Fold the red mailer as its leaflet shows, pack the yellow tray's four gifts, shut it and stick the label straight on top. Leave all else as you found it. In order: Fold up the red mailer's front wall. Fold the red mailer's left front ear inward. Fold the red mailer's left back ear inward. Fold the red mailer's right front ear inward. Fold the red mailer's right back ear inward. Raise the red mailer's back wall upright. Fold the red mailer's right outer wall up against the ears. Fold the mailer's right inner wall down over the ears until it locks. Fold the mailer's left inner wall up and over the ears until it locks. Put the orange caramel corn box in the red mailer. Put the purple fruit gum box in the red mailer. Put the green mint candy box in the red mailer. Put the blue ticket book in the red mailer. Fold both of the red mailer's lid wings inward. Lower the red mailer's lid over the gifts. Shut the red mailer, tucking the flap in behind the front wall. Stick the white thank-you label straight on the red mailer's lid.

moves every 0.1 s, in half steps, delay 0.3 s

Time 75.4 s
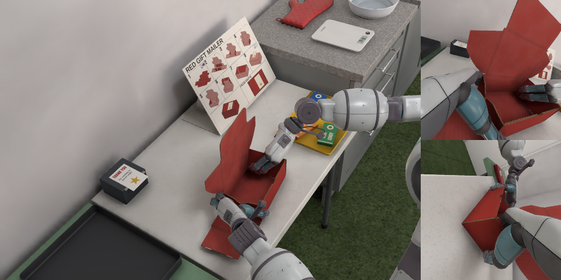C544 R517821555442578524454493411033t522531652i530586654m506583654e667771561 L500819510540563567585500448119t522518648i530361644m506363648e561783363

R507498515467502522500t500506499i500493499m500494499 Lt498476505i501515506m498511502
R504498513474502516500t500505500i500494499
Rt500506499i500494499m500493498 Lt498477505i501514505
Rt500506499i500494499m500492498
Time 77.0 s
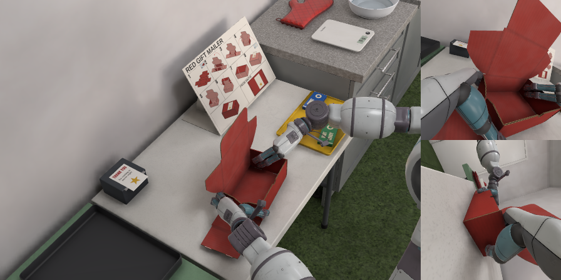C544 R519820557426567505458460418007t522546651i529570653m506576655e674778551 L500819510540563566585500448119t522519648i531361645m506364649e561783363

R503490506470494505500t504521493
R503490506481496505500t506523491m501487494
Rt507525490i500491496
Rt508527490 Lt495478504m499508501
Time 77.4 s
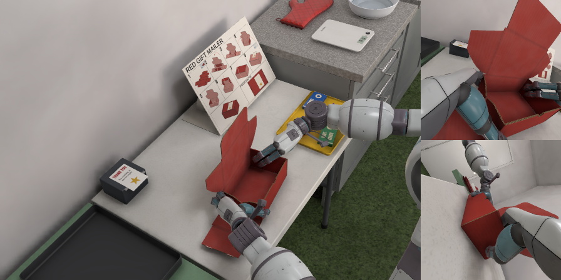C544 R519820557425566492460446426009t519542652i530569653m505575656e671779549 L500819510540563566585500448119t525520648i531362645m506364650e561783363

hold
Rt508528489i499491497m501486493
Rt508529489 Lt494478505i499512505
Rt509530488i499490496m500485493
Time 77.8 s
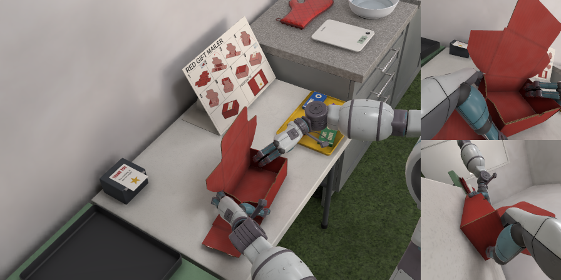C544 R519820557425565491460444427009t519542652i530568652m506575656e671780548 L500819510540564566585501448119t525519648i532361645m506364649e561783363

Lt493477505i499513505m499509502
R503492504494496503500i500489496 L497502496t494479504i499511504m499508501
R501494504504496501500t509524491i500494498m501487494 L499502496t494484504i499507503m500505501
R500496500514498502500t509520493i500497499m501488494 L500502498t495487503i499505502m500503500
R500498498522500500500t508517495i500498500m501489495 Lt496489503i499504502m500502500
R499502496526504498500t507514496i500499501m501490496 Lt498491503i499504502
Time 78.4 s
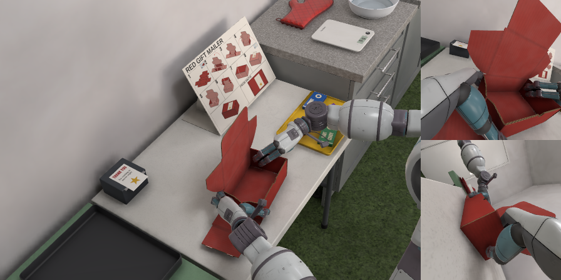C544 R519820556425566492460445427008t519542652i529567652m505575656e671780548 L500819510540564566585500448119t524519648i531361645m506364650e561783363

R499504496528504497500t506512496i500499500m501491496 L500500500t499492502i500503502m499502500
R499506494528504497500t505510497 Lt499492502
R499512494522504496500i500499499 Lt500493502m500501500
R499516494516502497500t504509498m501492497 Li500505502
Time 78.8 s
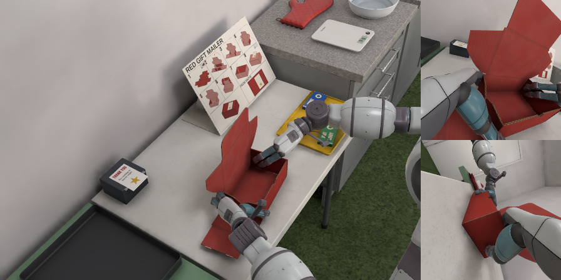C544 R519820556426567503458458420007t521544652i529569653m505574656e674778551 L500819510540563566585500448119t521520648i531358644m506362649e561783363

R499522494513502496500t504508498i500499500 Lt500494502m500501500
R497524494511500494500t505507498m500493497e498494512
R497524496507500495500 Li500504502
R497528496t501505499i500497499m500494498
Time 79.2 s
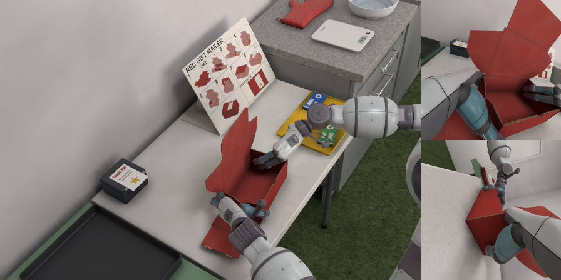C544 R519821556428567516456473415006t522545651i529570653m506573655e676776554 L500819510540563566585500448119t521520647i531357644m506362649e561783363

R497530496 Lm500501500
R497534496 Lt500494502
R497536496t502507498i500496499m501494498
R497538496
